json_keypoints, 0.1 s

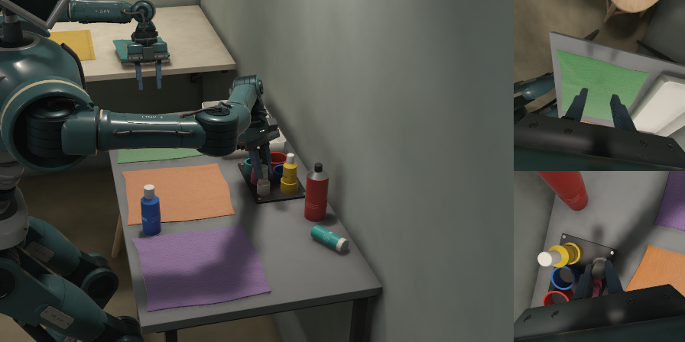R 546 -119 68, 10 -26 -96, -94 -34 0, 21. L 415 371 121, -5 -25 -97, 98 -17 -1, 42. Base. Camera -116 -1473 947, 37 78 -50, 91 -42 2
{"right": {"points": [534.3, -88.7, 183.0, 564.9, -112.3, 67.6, 526.6, -126.3, 67.5]}, "left": {"points": [421.9, 400.9, 236.9, 445.9, 365.6, 120.6, 385.0, 376.3, 121.2]}, "base": [0.0, 0.0, 0.000]}

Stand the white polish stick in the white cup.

{"right": {"points": [534.0, -87.9, 183.1, 571.7, -108.8, 67.6, 519.2, -128.0, 67.5]}, "base": [-0.1, 0.0, 0.000]}
